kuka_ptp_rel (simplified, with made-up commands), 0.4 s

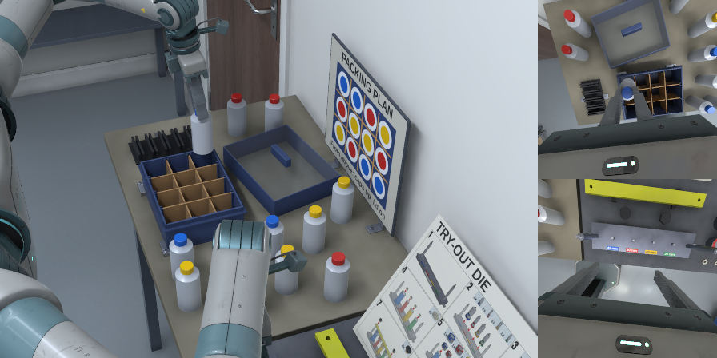R joints 112 66 -107 136 99 -86 69, 416 -314 216, 0 0 -100, 0 -100 0, 128. L joints 102 70 -97 122 -91 87 -126, 519 388 215, 14 0 -99, 4 -100 0, 25. Torso joints 771. Base. Camera 211 -1056 1228, 24 73 -64, 95 -30 1

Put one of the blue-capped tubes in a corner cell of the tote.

R: PTP_REL {A1 0.05, A2 0.01, A3 0.02, A4 0.12, A5 0.02, A6 -0.02, A7 0.11}
L: PTP_REL {A1 -0.46, A2 0.12, A3 -0.04, A4 0.06, A5 -0.41, A6 -0.34, A7 -0.01}
L: GRIP(20.9)
